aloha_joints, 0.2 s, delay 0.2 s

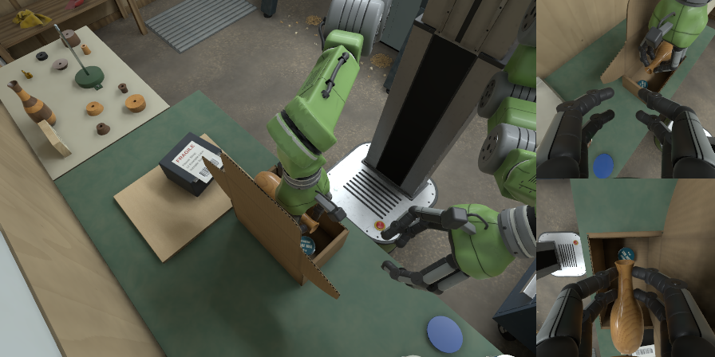R joints -27 60 43 1 50 -130 74, 623 91 1015, -1 5 -100, 100 1 -1, 14, tips 18 -15 145, 18 15 145, -18 18 146, -18 -18 145. L joints 25 15 71 52 114 -158 112, 593 262 1111, 43 -51 -75, -77 -64 0, 32, tips 18 24 146, 18 -24 146, -18 -24 146, -18 24 146. Torso joints 648. Base. Camera 828 266 1610, -31 -41 -86, -75 66 -5
[0.442, 0.264, 1.240, 0.912, 1.994, -2.749, 1.960, 0.25, 0.018, 0.024, 0.146, 0.018, -0.024, 0.146, -0.018, -0.024, 0.146, -0.018, 0.024, 0.146, -0.467, 1.052, 0.756, 0.023, 0.878, -2.276, 1.298, 0.11, 0.018, -0.015, 0.145, 0.018, 0.015, 0.145, -0.018, 0.018, 0.146, -0.018, -0.018, 0.145, 0.648, 0.000, 0.000, 0.000]

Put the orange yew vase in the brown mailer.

[0.442, 0.271, 1.266, 0.875, 1.990, -2.744, 1.953, 0.26, 0.018, 0.024, 0.146, 0.018, -0.024, 0.146, -0.018, -0.024, 0.146, -0.018, 0.024, 0.146, -0.466, 1.029, 0.724, 0.089, 0.882, -2.283, 1.301, 0.00, 0.019, 0.012, 0.129, 0.018, -0.024, 0.119, -0.018, -0.024, 0.118, -0.018, 0.024, 0.118, 0.642, 0.000, 0.000, 0.000]
